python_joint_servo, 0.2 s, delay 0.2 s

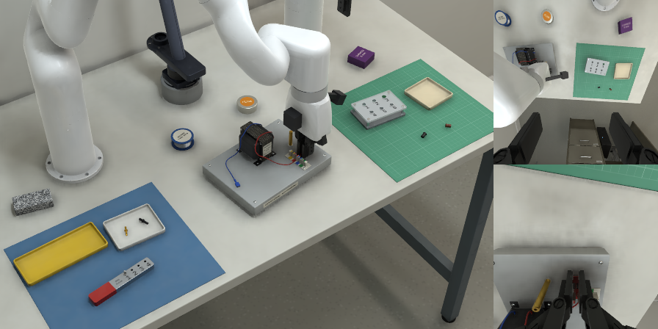R joints 73 24 -21 119 13 40 -51, 372 75 56, 0 0 -100, 100 7 0, 8. L joints 41 -29 -14 120 -7 88 -151, 366 210 368, 0 0 -100, 0 100 0, 89. Camera 1336 -815 1281, -57 43 -70, 61 79 -1
right.servo_j([1.267, 0.413, -0.365, 2.069, 0.228, 0.698, -0.891])
right.gripper.move(0.008)
left.servo_j([0.723, -0.514, -0.250, 2.103, -0.122, 1.540, -2.633])
left.gripper.move(0.089)

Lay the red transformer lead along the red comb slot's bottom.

right.servo_j([1.269, 0.416, -0.363, 2.062, 0.228, 0.698, -0.886])
right.gripper.move(0.000)
